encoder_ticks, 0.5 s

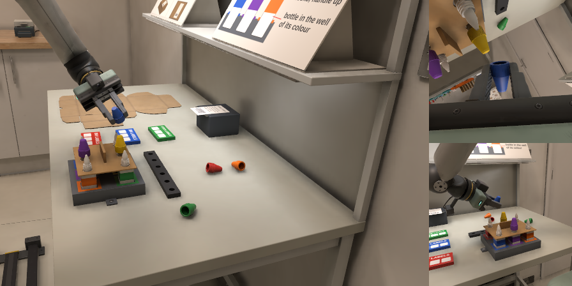R joints -46 30 6 109 -52 90 -6, 420 188 161, 31 -84 -45, 91 12 41, 25. Torso joints 467. Base. Camera 292 -695 465, 37 84 -39, 92 -38 5
1526,2390,2113,3289,1452,3066,1980,25,467,0,0,2048

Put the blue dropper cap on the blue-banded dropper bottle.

1446,2503,2163,3287,1518,3237,1855,15,467,0,0,2048
